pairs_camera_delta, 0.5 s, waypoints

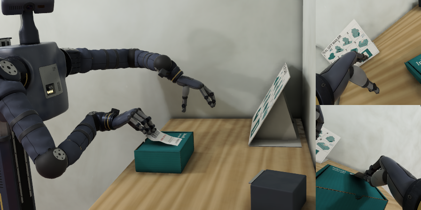R -21 86 1469, 82 56 -13, 44 -75 -50, 0, tips 16 39 124, 22 48 125, 4 52 125, -12 46 120, -27 48 109. L 159 8 1664, 23 96 16, -94 18 30, 96, tips 15 12 123, 21 -104 125, 4 -106 125, -13 -107 122, -28 -104 102. Base. Camera 510, -6 -98 -21

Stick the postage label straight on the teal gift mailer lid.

R: position x=-6 y=+25 z=+7 rotation rx=-0.5 ry=+0.0 rz=+0.1 thumb thumb_x=+6 thumb_y=+22 thumb_z=-9 index index_x=-2 index_y=-9 index_z=-4 middle middle_x=+1 middle_y=-6 middle_z=-4 | L: position x=+0 y=+0 z=+1 thumb thumb_x=+0 thumb_y=-1 thumb_z=+0 index index_x=+0 index_y=-2 index_z=+0 middle middle_x=+0 middle_y=+0 middle_z=+0 ring ring_x=+0 ring_y=+0 ring_z=+0 little little_x=+0 little_y=+0 little_z=+0 | base forward=+0 left=+0 turn_left=+0.0
